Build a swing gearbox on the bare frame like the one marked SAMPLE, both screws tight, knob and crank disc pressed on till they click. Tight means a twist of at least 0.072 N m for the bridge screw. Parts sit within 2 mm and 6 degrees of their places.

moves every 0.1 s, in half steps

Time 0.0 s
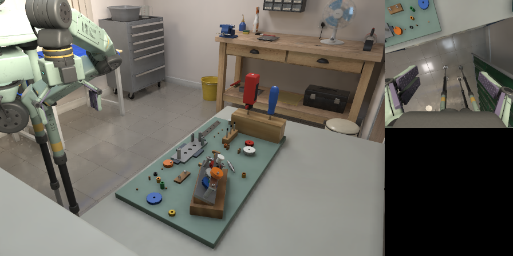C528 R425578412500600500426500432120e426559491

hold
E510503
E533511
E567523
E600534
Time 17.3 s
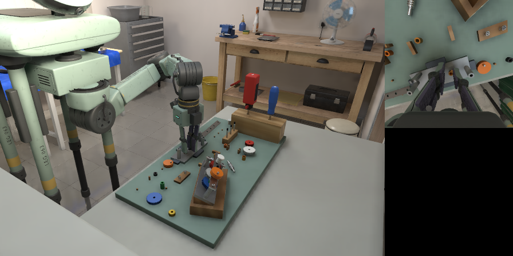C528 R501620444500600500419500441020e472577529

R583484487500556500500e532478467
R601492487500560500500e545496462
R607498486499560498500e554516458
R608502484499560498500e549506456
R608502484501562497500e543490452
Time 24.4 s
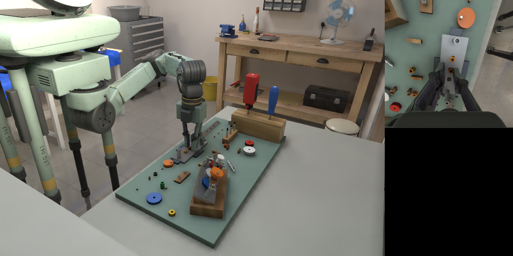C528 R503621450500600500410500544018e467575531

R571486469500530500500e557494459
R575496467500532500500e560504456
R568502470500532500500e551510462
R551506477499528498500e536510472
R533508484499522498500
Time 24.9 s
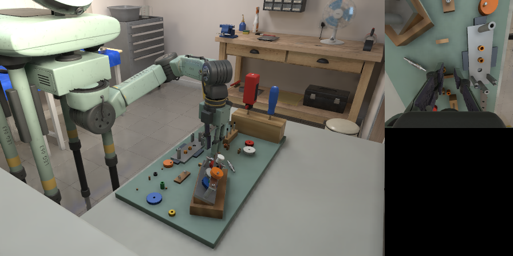C528 R520619442499600500426499567023e480576521

R515506494499512498500
R506504500501506497500
R500502500
hold
hold
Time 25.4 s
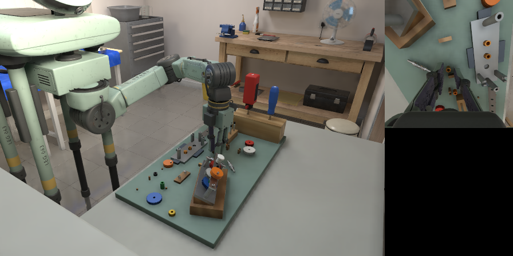C528 R522620442500600500430500572023e482577520

hold
R500506500
R500512500
R500516500
R500514500
R500508500
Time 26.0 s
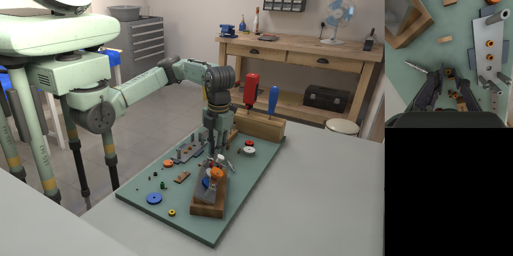C528 R522623442500600500430500572023e482579521

R499504498
hold
R500502500498500501477
hold
R500500500500500500500
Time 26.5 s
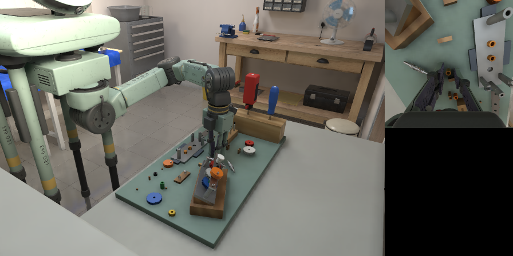C528 R522624441500600500430500572019e482580521

hold
hold
hold
hold
hold
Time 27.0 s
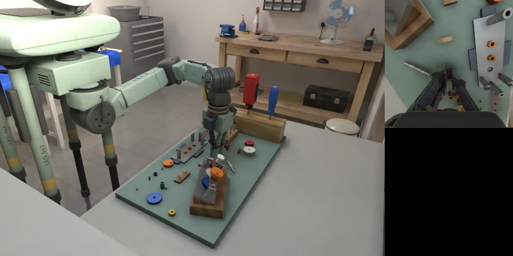C528 R522624441500600500430500572008e482579521

hold
hold
R500482500500490500500
R497464503500478500500
R485450515500468500500e477462507
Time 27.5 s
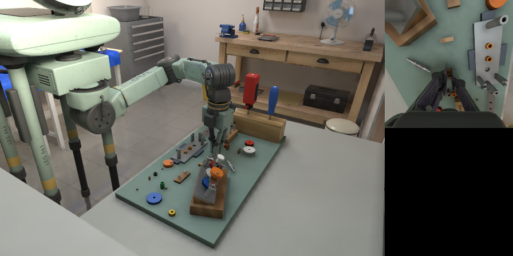C528 R522620442500600500425500566008e482577521

R467444531500460500500e459460521
R449448545500456500500e441464535
R438464554501456502500e429474544
R437486556501456502500e424484546
R446508548499456503500e430494540
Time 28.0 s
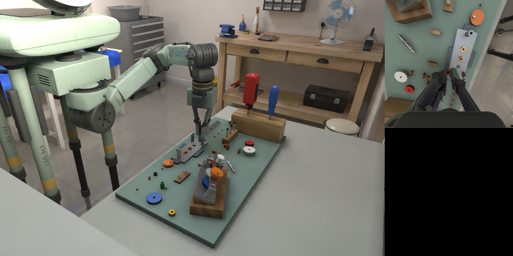C528 R509610453501600500406501533008e466569530

R466536529499456503500
R487554510501456502500
R498550501501464502500
R500534500500470500500
R500518500499482498500
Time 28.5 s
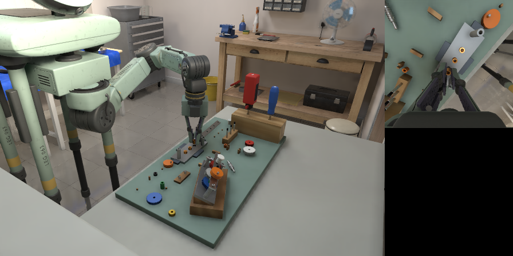C528 R505620457500600500400500497008e459570534

R500508500500492500500
hold
hold
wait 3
R500502500
R500504500502500499500e497492499
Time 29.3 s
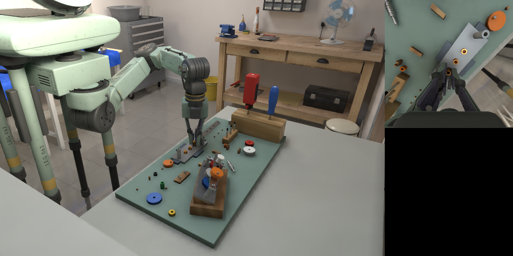C528 R505621457500600500400500494008e459570534

R500504500
R500504500
R500506500
R500508500
R500508500
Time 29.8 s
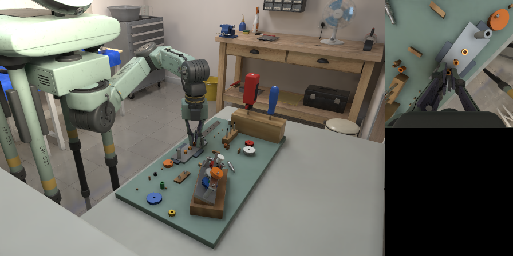C528 R505623457500600501400500494008e459570534

R500506500498500501500
hold
hold
R500502500500500500510
R500502500500500500509
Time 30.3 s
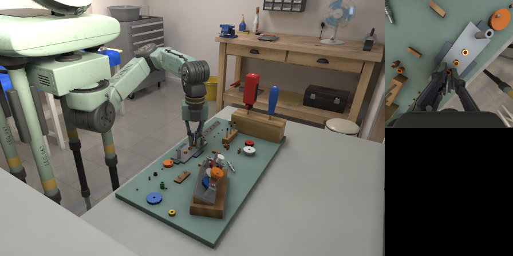C528 R505623457500600500400500494009e459571534

hold
hold
hold
hold
R500482500
R503462501
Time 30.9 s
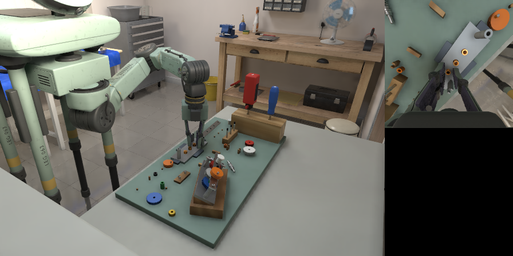C528 R505622457500600500400500494017e459570534

R516442507e499476492
R531436513e504472488
R557452524e514484486
R581478534e524498486
R593490537e533506484
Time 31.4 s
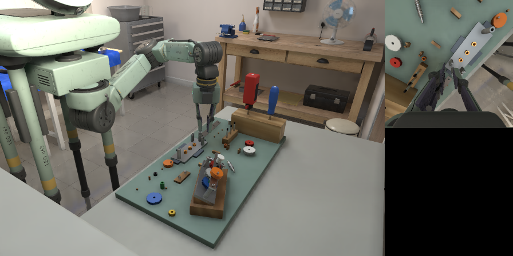C528 R516610462499600500400499494017e461566531

R593492537e535504481
R583494533
R571496531
R550500521
R531506513
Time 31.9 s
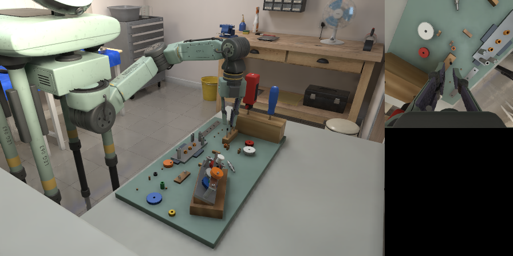C528 R536608470499600499400499494017e470568527

R516506507
R505506502
hold
hold
hold
R500504500
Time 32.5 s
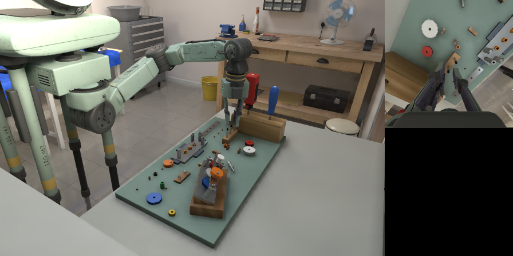C528 R538609470500600500400500494017e470569527

R502510499
R502520499
R499524498e497504503
R500520500
R500512500
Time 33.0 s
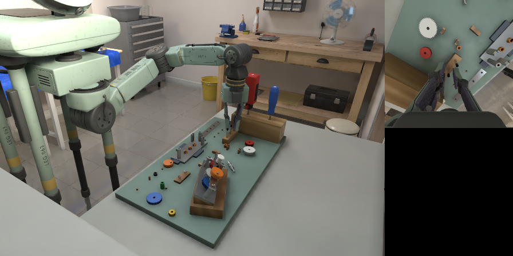C528 R538613470500600500400500494017e470570527

R500508500
R500504500
hold
R500502500500500500483
hold
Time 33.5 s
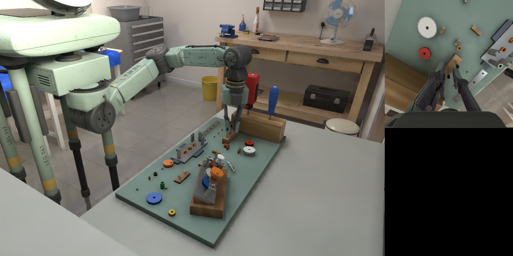C528 R538615470500600500400500494016e470571527

hold
hold
hold
hold
hold
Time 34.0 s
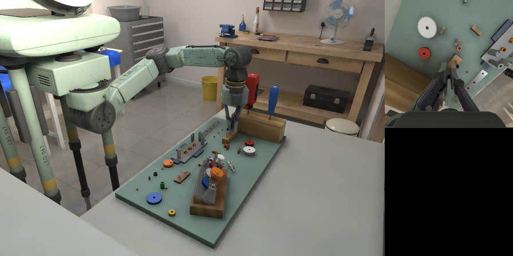C528 R538615470500600500400500494005e470571527

hold
hold
hold
R500480500
R500460500
R495438498e497468488
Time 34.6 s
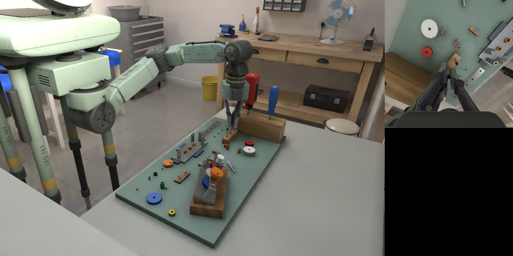C528 R538609470500600500400500494005e470569527

R486430493e493462488
R457448481e482470499
R428480467e470484512
R415498461e466488516
R410502459e467490516
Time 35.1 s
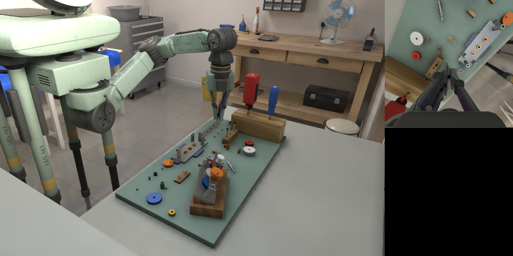C528 R522600463501600500400501494004e464562527

R410504459e471492514
R415508461e484508513
R433526469e495520513
R457542479
R478542489
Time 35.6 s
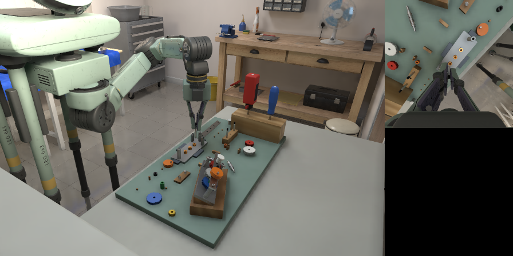C528 R505606455500600500400500494005e460564531

R492530497
R500518500
R502508499
R500502500
hold
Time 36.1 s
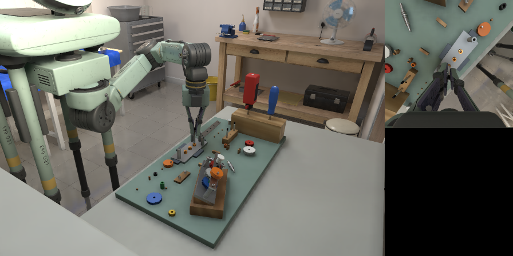C528 R505610455500600500400500494004e461566532

hold
hold
R501502502
R499504503502500499500
R499506503
R500506500
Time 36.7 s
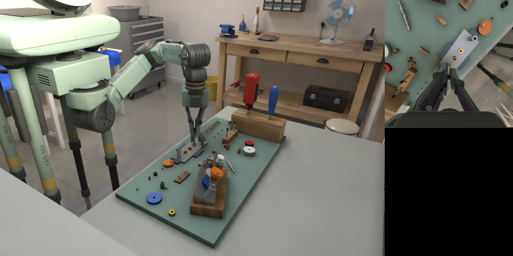C528 R505611456500600501400500494004e460567532

R500512500
R500516500
R500514500
R500510500
R500506500
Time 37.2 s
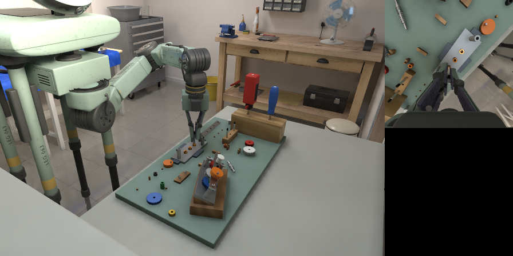C528 R505614455500600501400500494004e461568532

R500504500
R500502500
hold
hold
R500500500500500500510
R500500500500500500508
